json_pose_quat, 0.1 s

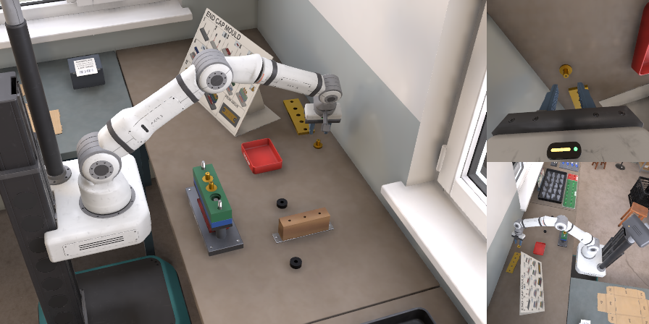R 764 72 808, 8 34 -94, -97 24 1, 38. Base. Camera 69 -1370 2015, 22 73 -65, 96 -29 0
{"arm": {"position": [0.764, 0.072, 0.808], "rotation": [0.135, -0.605, 0.777, 0.111], "gripper": 0.038}, "base": [0.000, 0.000, 0.000]}

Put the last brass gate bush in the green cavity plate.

{"arm": {"position": [0.765, 0.071, 0.801], "rotation": [0.136, -0.605, 0.777, 0.110]}}
